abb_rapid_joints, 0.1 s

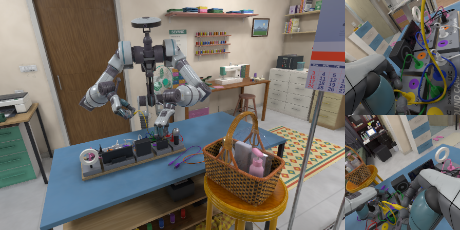R joints 41 40 -20 114 50 -64 77, 714 -156 189, 13 79 -60, 92 -32 -22, 0, tips 25 45 133, 27 69 135, 9 56 79. L joints 66 22 -52 85 40 -65 11, 820 -10 70, 6 1 -100, -82 57 -4, 9, tips 24 -37 133, 26 -79 136, 8 -54 93. Torso joints 519. Base. Camera 1792 -116 576, -92 16 -35, 19 98 -4
T_ROB_R: MoveAbsJ [40.5,40.4,-20.5,114.3,49.9,-63.9,77.4], vmax, fine, tool0;
T_ROB_R: g_MoveTo 0.0;
T_ROB_R: Set_thumb [24.8,45.1,133.4];
T_ROB_R: Set_index [27.3,69.3,135.2];
T_ROB_R: Set_middle [8.9,55.7,78.7];
T_ROB_L: MoveAbsJ [66.4,21.8,-51.8,85.3,40.0,-64.8,11.2], vmax, fine, tool0;
T_ROB_L: g_MoveTo 8.7;
T_ROB_L: Set_thumb [24.5,-37.5,133.1];
T_ROB_L: Set_index [26.0,-79.3,135.6];
T_ROB_L: Set_middle [8.1,-53.8,92.9];
Set_torso [519.3];
Set_base [0.0,0.0,0.0];

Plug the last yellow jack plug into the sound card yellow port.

T_ROB_R: Set_thumb [24.9,49.4,132.2];
T_ROB_R: Set_index [28.4,62.6,131.3];
T_ROB_R: Set_middle [8.9,55.9,79.3];
T_ROB_L: MoveAbsJ [66.5,21.8,-51.8,85.3,40.0,-64.9,11.2], vmax, fine, tool0;
T_ROB_L: g_MoveTo 8.9;
T_ROB_L: Set_thumb [24.6,-37.5,133.4];
T_ROB_L: Set_index [26.5,-79.1,135.6];
T_ROB_L: Set_middle [9.1,-54.8,92.9];
Set_base [-0.1,0.0,0.0];
